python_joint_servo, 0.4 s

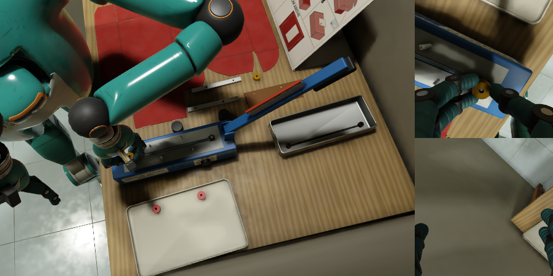R joints 121 41 -83 110 102 -107 -17, 392 -91 285, 20 -43 -88, -27 84 -48, 126, tips 0 -75 146, 12 74 147, -12 74 147. L joints 80 55 -71 130 -100 88 2, 327 118 94, 1 0 -100, 0 -100 0, 10, tips 0 14 145, 12 -14 146, -12 -13 146. Torso joints 472. Base. Camera 643 172 829, -30 17 -94, 58 81 -5
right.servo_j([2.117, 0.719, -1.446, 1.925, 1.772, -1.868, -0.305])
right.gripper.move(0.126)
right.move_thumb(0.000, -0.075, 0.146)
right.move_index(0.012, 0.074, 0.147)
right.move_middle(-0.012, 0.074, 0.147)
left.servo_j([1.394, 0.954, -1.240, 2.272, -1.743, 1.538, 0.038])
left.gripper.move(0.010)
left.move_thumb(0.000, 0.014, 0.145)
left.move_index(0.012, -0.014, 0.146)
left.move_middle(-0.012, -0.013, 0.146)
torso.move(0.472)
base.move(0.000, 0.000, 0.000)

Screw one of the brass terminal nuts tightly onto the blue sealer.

right.servo_j([2.112, 0.718, -1.449, 1.924, 1.770, -1.865, -0.307])
left.servo_j([1.434, 0.966, -1.296, 2.273, -1.728, 1.490, -0.836])
left.gripper.move(0.000)
left.move_thumb(0.000, 0.000, 0.138)
left.move_index(0.012, -0.004, 0.142)
left.move_middle(-0.012, -0.002, 0.142)
torso.move(0.473)
